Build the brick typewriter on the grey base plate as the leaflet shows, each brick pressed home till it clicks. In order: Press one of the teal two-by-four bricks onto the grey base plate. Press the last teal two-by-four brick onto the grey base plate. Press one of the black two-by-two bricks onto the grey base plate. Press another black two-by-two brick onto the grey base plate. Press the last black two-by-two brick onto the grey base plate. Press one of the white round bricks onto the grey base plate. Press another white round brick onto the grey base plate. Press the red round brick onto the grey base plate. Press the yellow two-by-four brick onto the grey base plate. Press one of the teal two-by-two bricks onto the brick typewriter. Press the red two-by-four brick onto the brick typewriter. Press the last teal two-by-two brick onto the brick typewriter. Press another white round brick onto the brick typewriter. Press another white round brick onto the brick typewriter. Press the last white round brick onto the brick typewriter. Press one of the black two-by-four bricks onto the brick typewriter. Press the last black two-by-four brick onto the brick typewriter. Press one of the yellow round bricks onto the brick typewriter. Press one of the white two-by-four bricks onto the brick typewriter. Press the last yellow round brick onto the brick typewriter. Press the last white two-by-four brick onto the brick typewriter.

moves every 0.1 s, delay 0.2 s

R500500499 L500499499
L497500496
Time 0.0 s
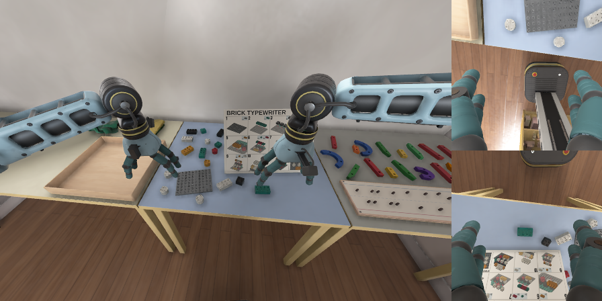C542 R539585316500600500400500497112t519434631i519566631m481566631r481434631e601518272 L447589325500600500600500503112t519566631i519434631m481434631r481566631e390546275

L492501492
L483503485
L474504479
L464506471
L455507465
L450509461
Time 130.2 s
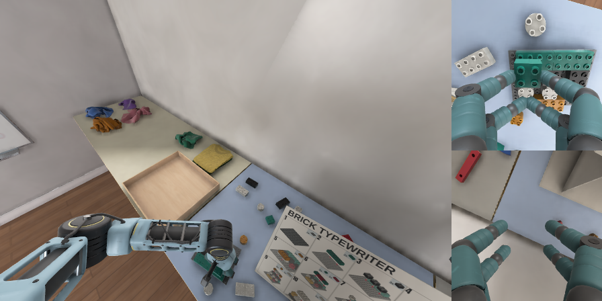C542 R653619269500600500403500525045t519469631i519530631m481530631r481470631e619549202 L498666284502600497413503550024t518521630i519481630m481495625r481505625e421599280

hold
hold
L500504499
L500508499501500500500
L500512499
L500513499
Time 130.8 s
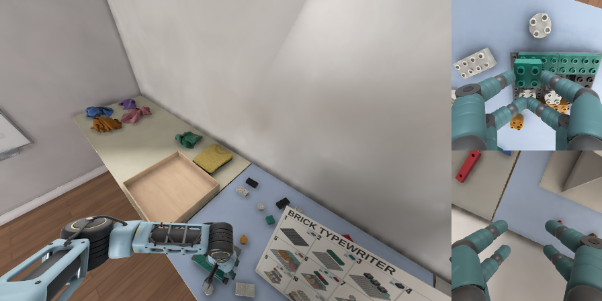C542 R653619269500600500403500525045t519469631i519530631m481530631r481470631e619549202 L498667283502600497413503550024t518521630i519481630m481495625r481505625e422599279

L499511499
L499508500
L499506500
L499504499
L499503499
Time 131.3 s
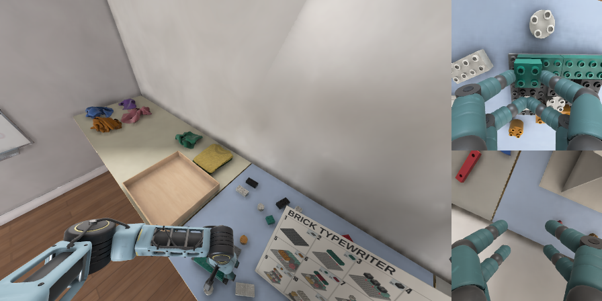C542 R653619269500600500403500525045t519469631i519530631m481530631r481470631e619549202 L498672284502600498413503550024t518521630i519481630m481495625r481505625e422600278

hold
hold
L499504499
L499507499
L499510499
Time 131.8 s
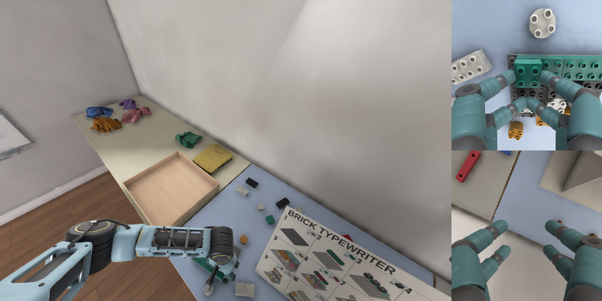C542 R653619269500600500403500525045t519469631i519530631m481530631r481470631e619549202 L498673284502600498413503550024t518521629i519481630m481495625r481505625e423601278

L499510499
hold
L499509499t500469485i500543471
hold
hold
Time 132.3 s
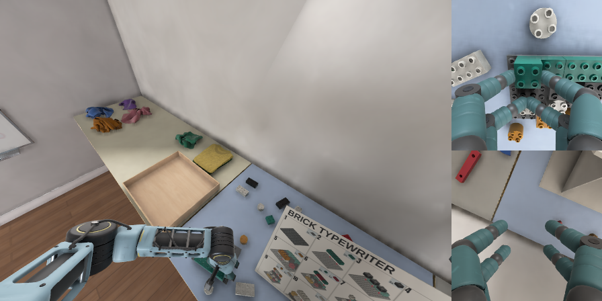C542 R653620269500600500403500525045t519469631i519530631m481530631r481470631e619549202 L498674284501600498413502550024t518521629i519481630m481495625r481505625e423601278

R496506505500499500500 L499504499t500483494i500525489m500516491r500484491
R492513511500497500500 L499500499t500501500i500501500m500501500r500501500
R486524519500495500500 L499498499t500502500i500498500m500498500r500502500
R481532525500493500500 L499496499t500504500i500496500m500496500r500504500
R476541530500491500500 L499490499t500507501i500492500m500485502r500514502
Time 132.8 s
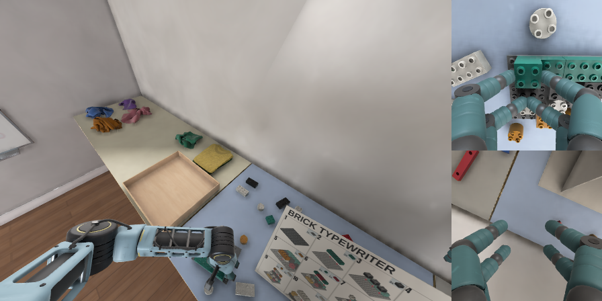C542 R651624273500600500402500521045t519469631i519530631m481530631r481470631e620550204 L498673284501600498413502550029t518524629i519479630m481493626r481507626e423601278

R473546534500490500500 L497483499t500503501i500497501m500488503r500511503
R472549536501489500500 L490475500t500506501i500493501m500482504r500517504
R471551537501489500500 L480470501t500502501m500486503r500514503
R471551537501489500500 L463470503i500495500m500489502
R470551537501489500500 L448472504i500497500m500493501r500507501
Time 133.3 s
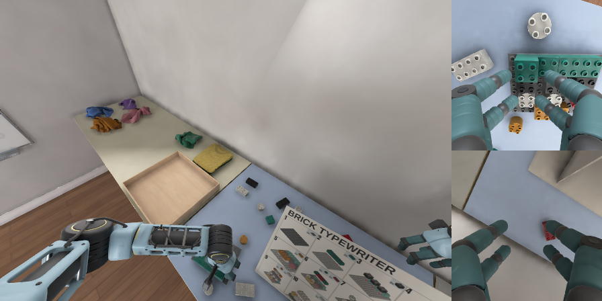C542 R640644287500600500400500507045t519469631i519530631m481530631r481470631e625553219 L494665284502600498413503550043t518531631i519471631m481475630r481525630e419598279

R471551537501489499500 L436475505500501501500m500496501r500504501
R472550536501489499500 L431476505t500501500
R477547529501491499500 L430477505
R483543521501492500500 L430477505500500501500r500501500
R491536512501494500500 L430477505
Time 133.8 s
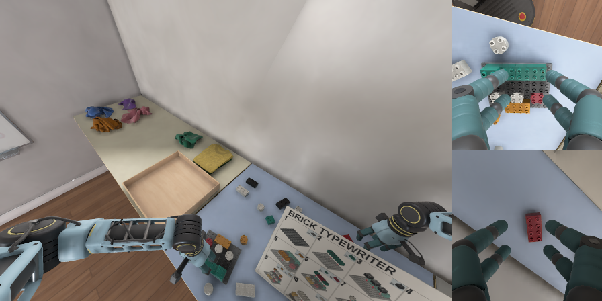C542 R630665301500600499400500492045t519469631i519530631m481530631r481470631e627560241 L470655286502600498414503550045t518531631i519469631m481469631r481530631e397588272

R495527506501495500500 L429477504
R498515502 L429477505501500501500
L429477505
R500501499 L429477505
L429477505
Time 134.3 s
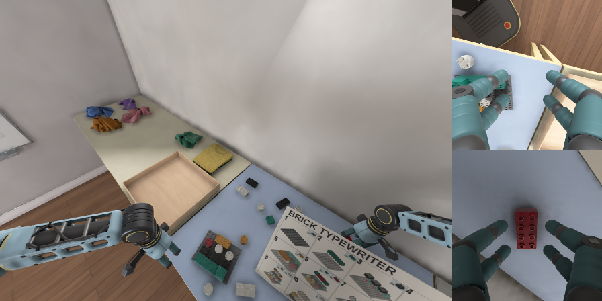C542 R629674304500600500401500487045t519469631i519530631m481530631r481470631e625564249 L441646288502600500414502550046t518531631i519469631m481469631r481531631e378572253

L430477505
L430478505
L431478505
L432478505501500501500
L438479505
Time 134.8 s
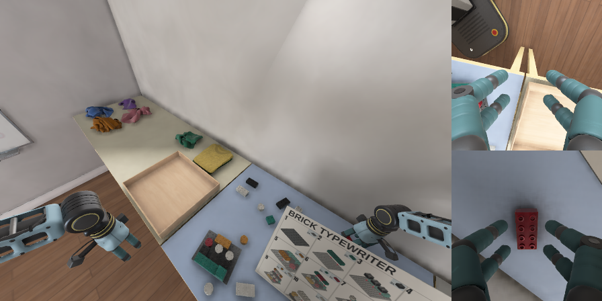C542 R629674304500600500401500487045t519469631i519530631m481530631r481470631e625564250 L416637291502600500414502550046t518531631i519469631m481469631r481531631e372557233

L446482504
L458486502e501495485
L470490502
L483494501
L492497500
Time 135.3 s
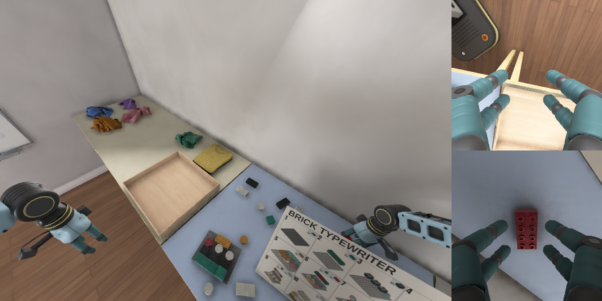C542 R629674304500600500401500487045t519469631i519530631m481530631r481470631e625564250 L395630293501600500414501550046t518531631i519469631m481469631r481531631e373552223

R500500499
hold
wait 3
L500501499
hold
hold
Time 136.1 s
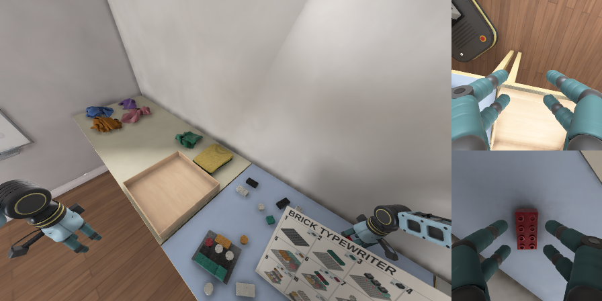C542 R629674304500600500401500487045t519469631i519530631m481530631r481470631e625564250 L393630293501600500414500550046t518531631i519469631m481469631r481531631e373552222

hold
R499506500
R499513501t499504499i500497500m500497500r500503500
R499516501500499499500t499507498i500490498m500490498r500510498
R500514500t500503500i500497500m500497500r500503500e496505511
Rt500508499i500488498m500487498r500512498e497501510
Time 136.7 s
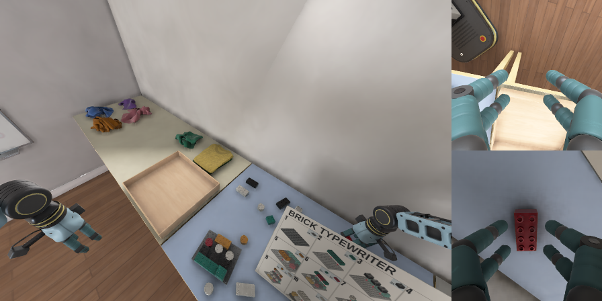C542 R628677304500600500401500487040t518472631i519528631m481528631r481472630e624566252 L393630293501600500414500550046t518531631i519469631m481469631r481531631e373552223

R500504499500500500500t500499501i500502501m500502501r500498501
Rr500497501 L500499498
Rt500504499i500495499m500494499r500506499
Rt500518494i500474490m500473490r500526490
Rt500530487i500458477m500457476r500542477
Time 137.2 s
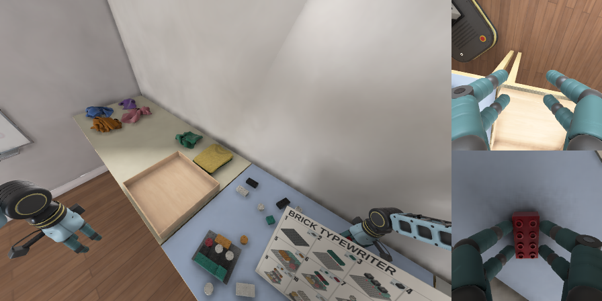C542 R628679304500600500401500486035t518474631i519525631m481525631r481475631e623566254 L393630293501600500414500550046t518531631i519469631m481469631r481531631e373552222

Rt500504499i500493499m500492498r500508498
Rt500515495i500476490m500475489r500525490 L500500499
Rt500526488i500461477m500460476r500540477
Rt500530485i500457472m500456471r500544472
Rr500543472
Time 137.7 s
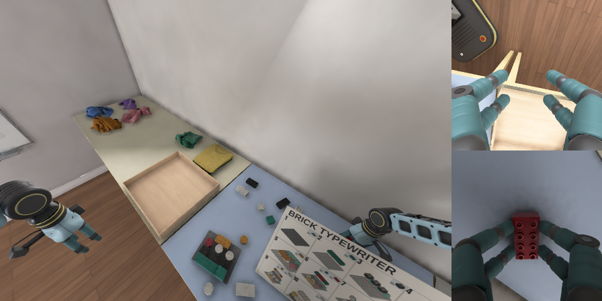C542 R628679304500600500401500486025t518479630i519520630m481521630r481479630e623566254 L393630293501600500414500550046t518531631i519469631m481469631r481531631e373552222

hold
Rt500528486
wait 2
R500493499
R499485500
R494475502500498500500
R486469506500496500500
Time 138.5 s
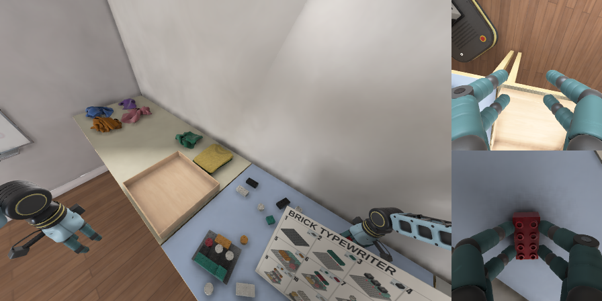C542 R629678304500600500401500486025t518479629i519520630m481520630r481480630e624566253 L393630293501600500414500550046t518531631i519469631m481469631r481531631e373552222

R473471513500494500500
R459477521500492500500
R447486528500491500500
R441491532500490501500
R438493533500490501500
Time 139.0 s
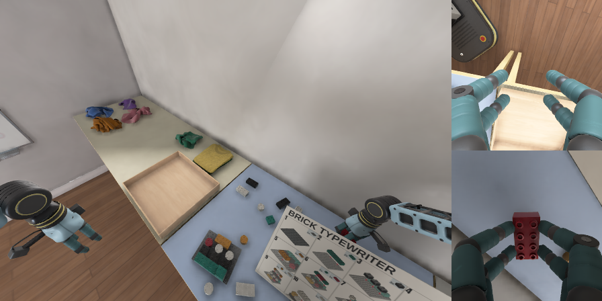C542 R617668311501600500402501478025t518480629i519520630m481520630r481480630e624563253 L393630293501600500414500550046t518531631i519469631m481469631r481531631e373552223

R437493533500490501500
R436494532500489500500
R436494532500489501500
R437494532501489501500e473507541
R437494532501490501500e469505542
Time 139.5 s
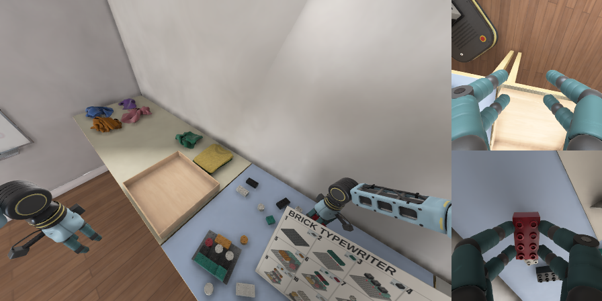C542 R592665324500600500407500464025t518480629i519520630m481520630r481480630e618566267 L393630293501600500414500550046t518531631i519469631m481469631r481531631e373552222

R437494531501490500500
R436494529500490500500
R434494525500489501500
R432494520500489501500
R431495512501489501500e460505528
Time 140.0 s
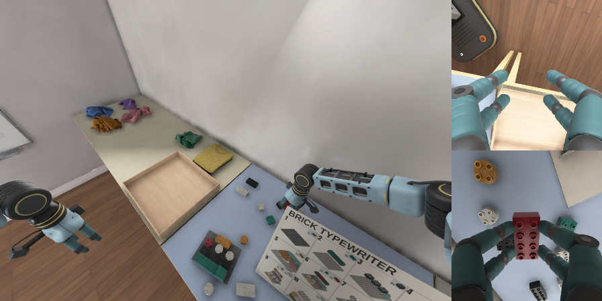C542 R563663338500600499414499449025t518480629i519520630m481520630r481480630e604569283 L393630293501600500414500550046t518531631i519469631m481469631r481531631e373552222

R430495503501490501500e461503525
R431496492501490501500
R433496481501489501500
R438497469501489500500
R444498459500489500500
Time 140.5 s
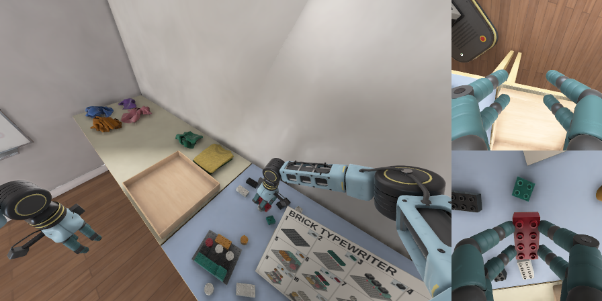C542 R535661337499600500422499437025t518480629i519520630m481520630r481480630e589570293 L393630292501600500414501550046t518531631i519469631m481469631r481531631e373552222

R449499451500490501500
R453500447500490501500e482502506
R455500444500490501500e481502506
R456501444500489501500e475503507
R456501443500489501500
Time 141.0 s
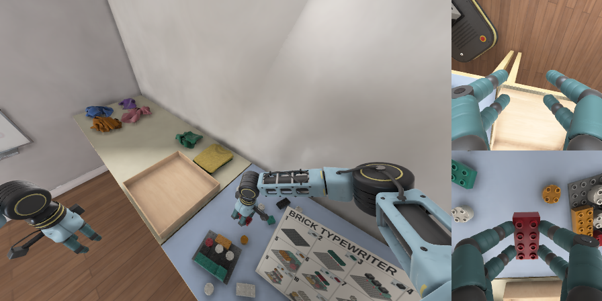C542 R516661319499600501431500427025t518480629i519520630m481520630r481480630e581572296 L393630293501600500414501550046t518531631i519469631m481469631r481531631e373552222

R456502444500489501500
R455503445499490501500
R455505449499490501500
R458506454500491500500
R463507462500492500500
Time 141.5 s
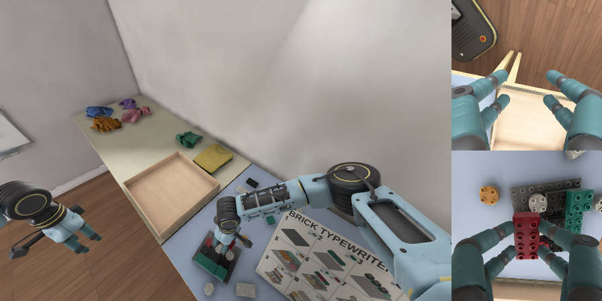C542 R495663295498600500444499417025t518480629i519520630m481520630r481480630e568575298 L394630293501600500414501550046t518531631i519469631m481469631r481531631e373552222

R472509471500494501500
R482509481
R491507489500498501500
Rt500527487i500457471m500456470
hold
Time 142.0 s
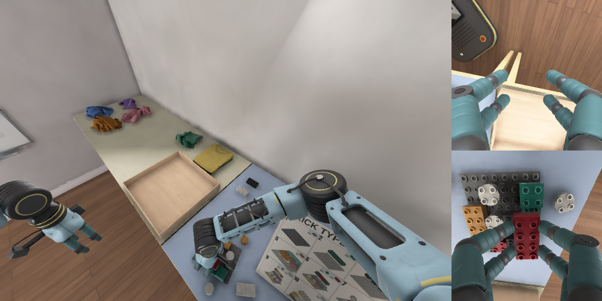C542 R486666286498600500450499414025t518480629i519520630m481520630r481480630e557580297 L394630293501600500414501550046t518531631i519469631m481469631r481531631e373552222

hold
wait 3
R502500500
R503500500
hold
hold
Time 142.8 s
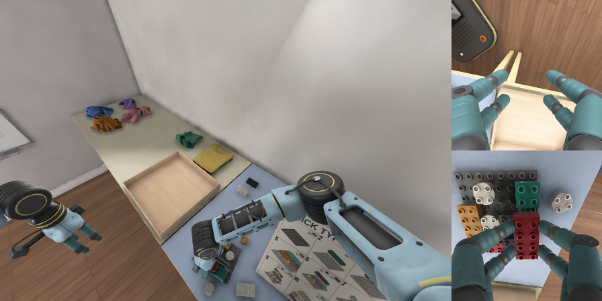C542 R486666286498600500450499413025t518479629i519520630m481520630r481480630e557581297 L394630293501600500414501550046t518531631i519469631m481469631r481531631e373552222

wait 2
R500501497499500500500
R499502496
R499505496
R499507497
R500510498
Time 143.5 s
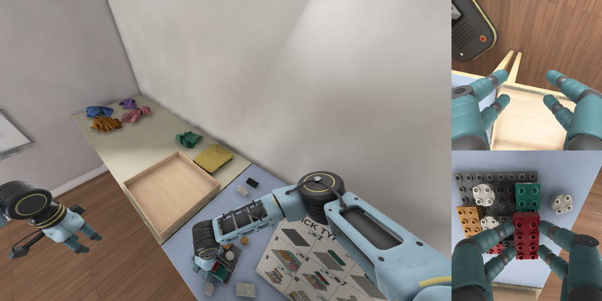C542 R486667285498600499450499413025t518479629i519520630m481520630r481480630e556581296 L394630293501600500414501550046t518531631i519469631m481469631r481531631e373552222

R501511498
R502511499
R503509499
R502506498
R502504499
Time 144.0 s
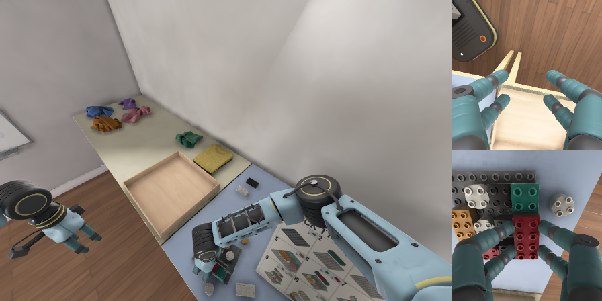C542 R486671285498600499450498414025t518479629i519520630m481520630r481480630e556583295 L394630293501600500414501550046t518531631i519469631m481469631r481531631e373552222

R501503499
hold
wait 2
R501505499
R501508499
R501512499
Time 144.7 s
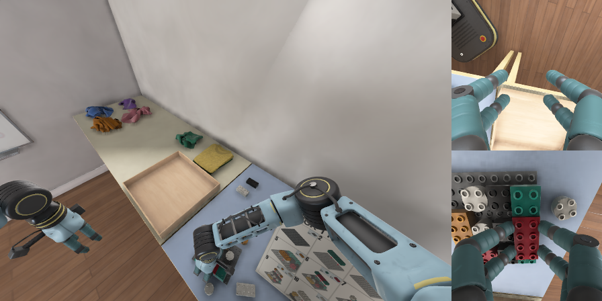C542 R486673285498600499450498413025t518479629i519520630m481520630r481480630e555584295 L394630293501600500414501550046t518531631i519469631m481469631r481531631e373552222

R501513499
R501512499t500529485i500458472m500457471
hold
hold
hold
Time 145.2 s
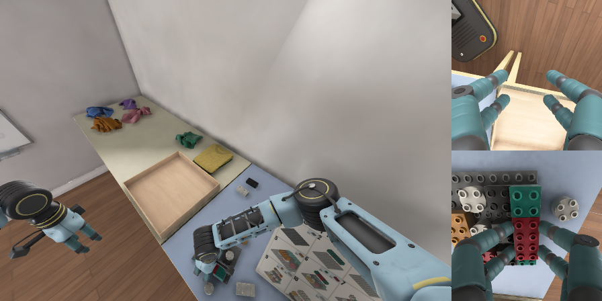C542 R486674286498600500450499413024t518479629i519520630m481520630r481480630e555585296 L393630293501600501414500550046t518531631i519469631m481469631r481531631e373552223

R501506499t500515495i500476490m500475490r500524490
R501500499t500500501i500499500m500500501r500500501
R501498499t500498500i500502500m500502500r500498500
R501496500t500499500i500501500m500501500r500499500e499495502
R501489499500501500500t500498499i500502499m500502499r500498499
R502482500500502500500t500495500i500506500m500506500r500494500
